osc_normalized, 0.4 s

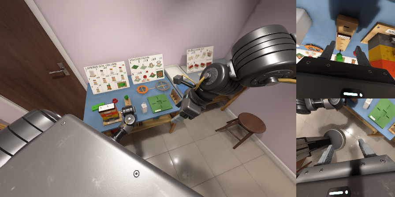R 373 35 482, -3 33 -94, 100 8 0, 74. L 469 422 86, 40 41 -82, -71 70 0, 60. Base. Head 28 50. Camera 118 36 840, 57 30 -77, 47 -88 0

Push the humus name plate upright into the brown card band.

[0.000, 0.000, 0.000, 0.000, 0.000, 0.000, -0.35, 0.133, 0.080, -0.203, -0.247, 0.250, 0.004, -0.09, 0.000, 0.000, 0.000, 0.000, 0.000]
